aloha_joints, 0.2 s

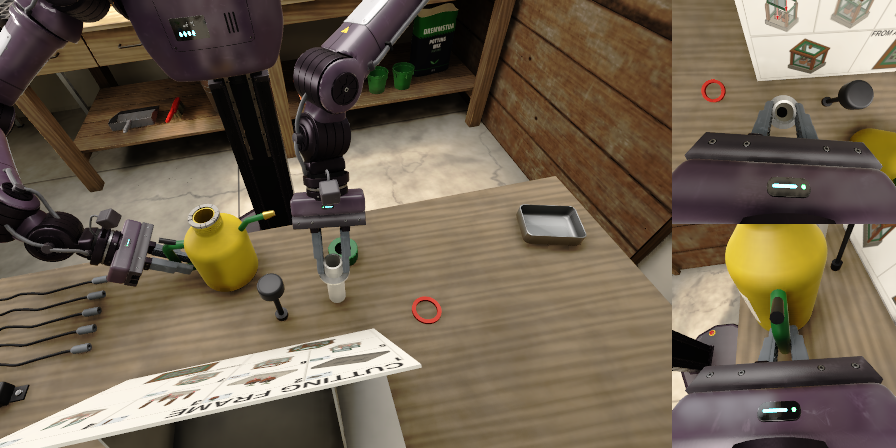R joints 33 54 -47 95 -61 17 -155, 458 -127 824, 3 79 -61, 100 -3 0, 16. L joints 109 39 -125 107 -47 -18 -35, 570 148 892, 50 -8 -86, -15 -99 0, 30. Torso joints 698. Base. Camera 891 125 1375, -64 7 -76, 18 98 -6
[1.898, 0.672, -2.181, 1.869, -0.821, -0.320, -0.607, 0.27, 0.568, 0.945, -0.813, 1.653, -1.064, 0.297, -2.697, 0.14, 0.698, 0.000, 0.000, 0.000]

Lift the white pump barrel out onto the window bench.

[1.898, 0.672, -2.180, 1.869, -0.821, -0.320, -0.606, 0.47, 0.566, 0.947, -0.813, 1.655, -1.061, 0.295, -2.698, 0.00, 0.698, 0.000, 0.000, 0.000]
